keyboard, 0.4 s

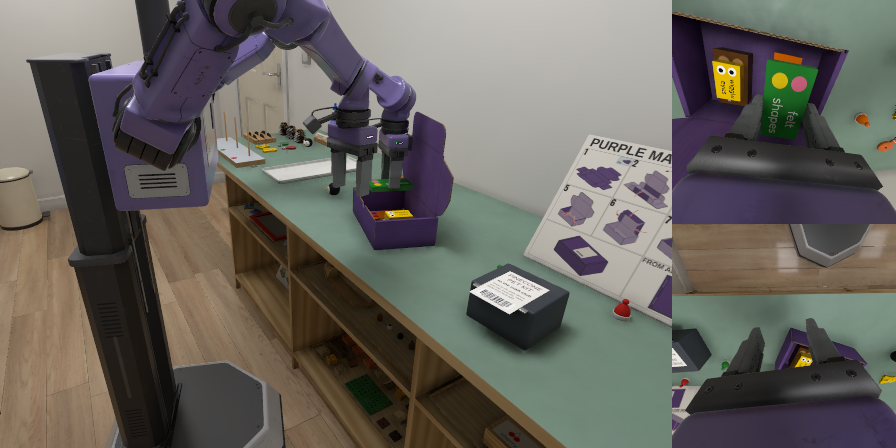R 33 292 831, 0 100 0, -65 0 76, 60. L 145 357 1065, -1 100 0, -18 0 98, 57. Base. Camera 1274, 1 42 91, 100 -1 0

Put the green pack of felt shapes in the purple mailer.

L> d1 s1 x2
